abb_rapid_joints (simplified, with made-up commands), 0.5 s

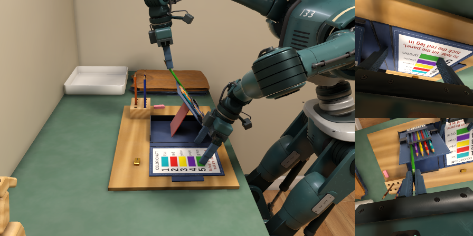R joints 112 12 -112 70 -55 89 -129, 493 -50 239, -20 0 -98, 0 100 0, 7. L joints 88 37 -123 126 36 -69 107, 403 135 31, 48 0 -87, 0 100 0, 109. Torso joints 376. Base. Camera 546 1025 545, -7 -91 -42, -100 6 3
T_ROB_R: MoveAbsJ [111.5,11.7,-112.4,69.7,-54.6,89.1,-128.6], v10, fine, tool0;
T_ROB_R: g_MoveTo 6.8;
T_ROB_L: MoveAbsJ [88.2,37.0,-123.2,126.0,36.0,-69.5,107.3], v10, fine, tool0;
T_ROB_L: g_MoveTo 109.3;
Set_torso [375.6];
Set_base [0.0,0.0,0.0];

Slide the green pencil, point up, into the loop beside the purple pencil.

T_ROB_R: MoveAbsJ [110.6,13.6,-114.6,77.4,-55.4,83.5,-125.5], v100, fine, tool0;
T_ROB_R: g_MoveTo 0.0;
T_ROB_L: MoveAbsJ [87.6,37.0,-123.5,125.2,36.1,-68.8,107.0], v10, fine, tool0;
T_ROB_L: g_MoveTo 110.0;
Set_base [0.0,-0.1,0.0];
